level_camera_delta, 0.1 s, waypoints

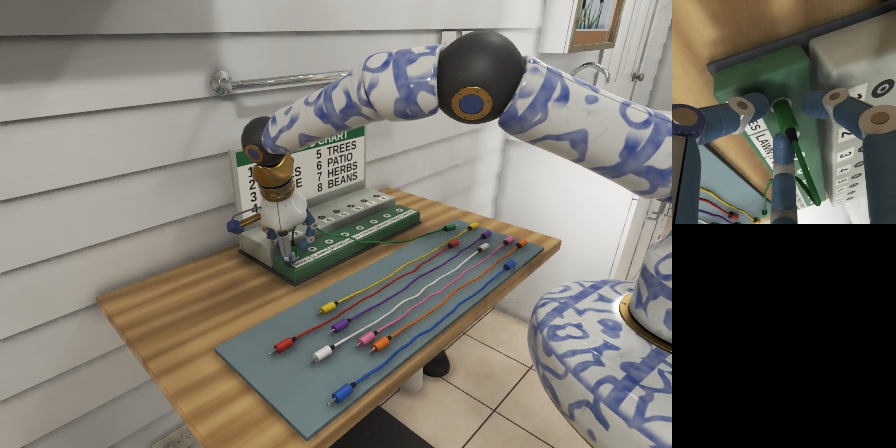R -91 389 732, 8 94 34, -1 -34 94, 29, tips 0 -21 146, 20 12 146, -20 12 147. Base. Camera 446, -1 42 91, 100 1 0

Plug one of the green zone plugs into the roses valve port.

R500501500500500501503t500495502i501501500m500500500 B500501500
